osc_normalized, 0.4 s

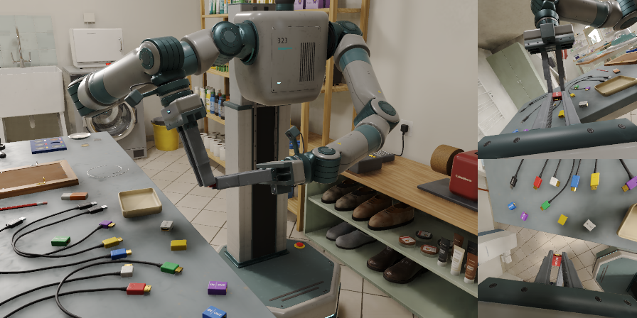R 542 -507 121, 31 20 -93, -95 4 -31, 21. L 547 -479 110, -5 -100 0, -95 5 -31, 21. Camera 1269 -809 418, -84 44 -31, 46 89 -1

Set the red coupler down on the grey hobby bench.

[0.000, 0.000, 0.000, 0.000, 0.000, 0.000, 1.00, -0.002, -0.002, 0.002, 0.000, 0.000, 0.000, 0.37]
